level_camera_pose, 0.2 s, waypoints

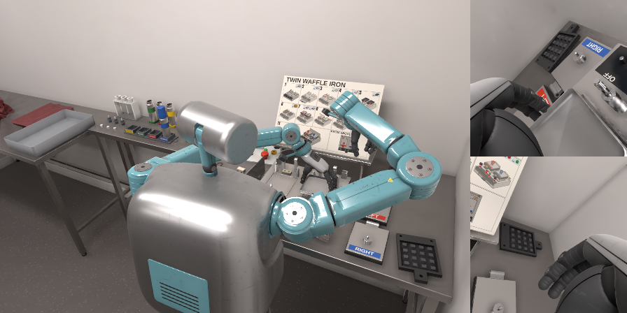R 375 617 942, 0 100 0, 91 0 41, 31, tips 15 24 124, 21 70 125, 4 70 125. L 241 780 984, 3 100 4, -88 1 48, 96, tips 15 10 124, 24 -101 125, 6 -101 125. Base. Camera 909, -5 54 84, 100 9 0
R594654485500600500591500541031t500500500i500500500m500500500 L560695496503600504412501548096t500500500i500500500m500500500 B500500500

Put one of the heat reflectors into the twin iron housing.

R594654486500600500591500541032t500499500 L562698495504600504412502548081t500483503i499511502m500507501
